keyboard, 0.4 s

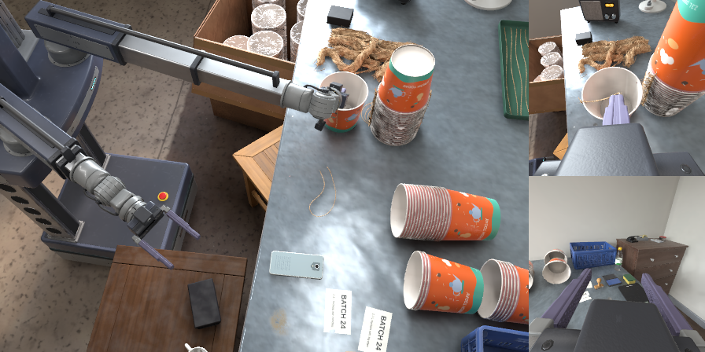R -258 1073 415, 78 10 -62, -62 0 -78, 80. L 165 1200 969, 32 64 70, 91 0 -42, 0. Camera 2199, -5 87 49, 100 6 0

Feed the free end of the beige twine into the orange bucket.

L> d10 r11 w50 i3 e3 l1
